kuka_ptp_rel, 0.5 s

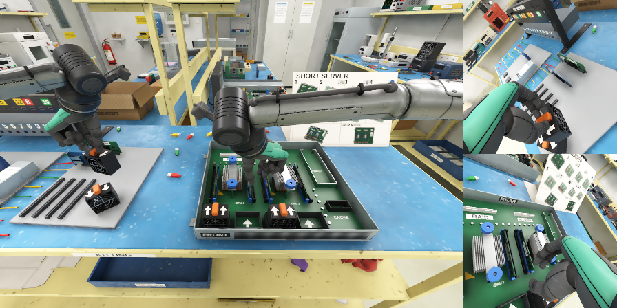R joints 117 25 -101 112 76 -105 127, 461 -62 130, -1 0 -100, 71 -70 -1, 25, tips 15 27 125, 23 67 126, 7 67 126, -10 40 66, -21 40 59. L joints 120 59 -104 103 67 -108 110, 520 354 170, -1 1 -100, -27 -96 0, 8, tips 15 -35 124, 25 -57 125, 6 -58 125, -10 -40 60, -21 -40 54. Torso joints 220. Base. Camera 159 0 433, 79 0 -61, 0 -100 0

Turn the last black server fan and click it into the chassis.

R: PTP_REL {A1 2.86, A2 -5.56, A3 -2.59, A4 -5.24, A5 5.78, A6 -0.49, A7 6.04}
L: PTP_REL {A1 2.69, A2 12.95, A3 2.38, A4 14.74, A5 -1.06, A6 16.44, A7 -30.04}
L: GRIP(0.0)
L: SET_ring({ring_x -0.9, ring_y -1.6, ring_z -2.7})
L: SET_little({little_x -0.6, little_y -2.1, little_z -3.6})
SET_torso({t1 -1.7})
